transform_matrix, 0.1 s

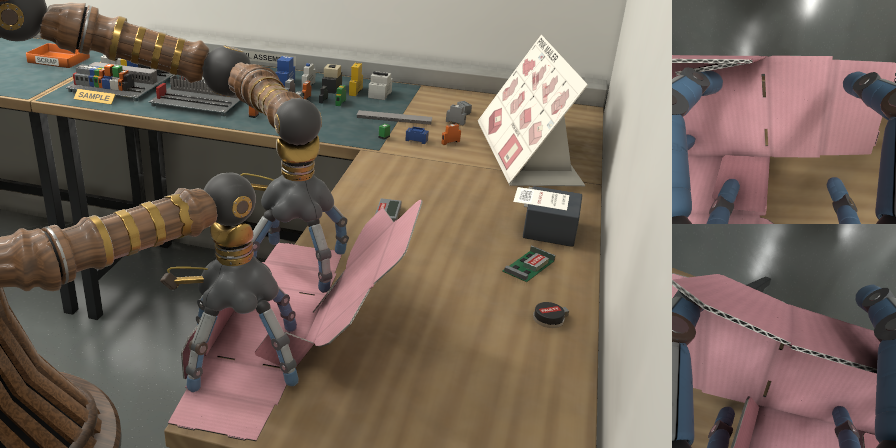R 741 -142 868, 7 -3 -100, 42 91 0, 195, tips 0 -110 179, 110 1 179, 0 108 180, -110 0 179. L 750 100 911, 0 0 -100, -75 66 0, 174, tips 0 95 179, 98 0 179, 0 -98 179, -95 0 179. Base. Camera 1182 -1114 1707, -25 84 -49, 96 30 2
right matrix: -0.906 0.417 0.071 0.741 0.416 0.909 -0.028 -0.142 -0.076 0.004 -0.997 0.868; gripper: 0.195; thumb: 0.000 -0.110 0.179; index: 0.110 0.001 0.179; middle: 0.000 0.108 0.180; ring: -0.110 0.000 0.179
left matrix: -0.658 -0.753 -0.001 0.750 -0.753 0.658 -0.001 0.100 0.002 0.000 -1.000 0.911; gripper: 0.174; thumb: 0.000 0.095 0.179; index: 0.098 0.000 0.179; middle: 0.000 -0.098 0.179; ring: -0.095 0.000 0.179
base: 0.000 0.000 0.000

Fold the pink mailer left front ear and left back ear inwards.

right matrix: -0.909 0.413 0.053 0.741 0.410 0.910 -0.053 -0.143 -0.070 -0.027 -0.997 0.852; gripper: 0.184; thumb: 0.000 -0.092 0.184; index: 0.109 0.000 0.179; middle: 0.000 0.079 0.187; ring: -0.110 0.000 0.178
left matrix: -0.657 -0.753 -0.002 0.750 -0.753 0.658 -0.001 0.100 0.002 0.001 -1.000 0.917; gripper: 0.179; thumb: 0.000 0.098 0.179; index: 0.102 0.001 0.179; middle: -0.001 -0.103 0.178; ring: -0.098 0.000 0.179
